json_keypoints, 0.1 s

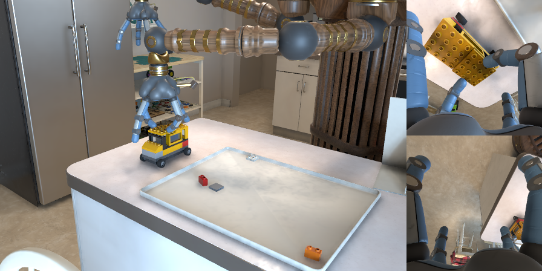R 752 -351 1232, 0 0 -100, 0 100 0, 195, tips 0 -110 179, 109 0 179, 0 109 179, -109 0 179. L 820 158 1025, -1 2 -100, -50 86 2, 53, tips 0 35 167, 126 0 173, 0 -37 168, -115 0 177. Base. Camera 1128 1309 1439, -35 -87 -35, -93 37 1
{"right": {"points": [752.0, -351.2, 1352.3, 751.7, -458.9, 1232.4, 751.7, -243.5, 1232.3], "thumb": [0.0, -109.6, 178.9], "index": [109.4, 0.0, 179.0], "middle": [0.0, 109.4, 179.0], "ring": [-109.4, 0.0, 179.0]}, "left": {"points": [821.1, 155.8, 1145.0, 801.6, 189.4, 1025.8, 838.0, 126.7, 1024.2], "thumb": [0.0, 35.4, 166.6], "index": [125.8, 0.0, 173.1], "middle": [-0.1, -36.8, 167.6], "ring": [-115.0, 0.0, 177.1]}, "base": [0.0, 0.0, 0.000]}

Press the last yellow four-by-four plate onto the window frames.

{"right": {"points": [752.0, -351.0, 1352.6, 751.6, -458.8, 1232.7, 751.6, -243.4, 1232.5]}, "left": {"points": [821.3, 155.6, 1146.2, 805.5, 182.7, 1026.9, 834.3, 133.2, 1025.6], "thumb": [0.0, 31.0, 164.3], "index": [128.9, 0.0, 171.1], "middle": [-0.1, -30.4, 164.6], "ring": [-115.9, 0.0, 177.2]}}
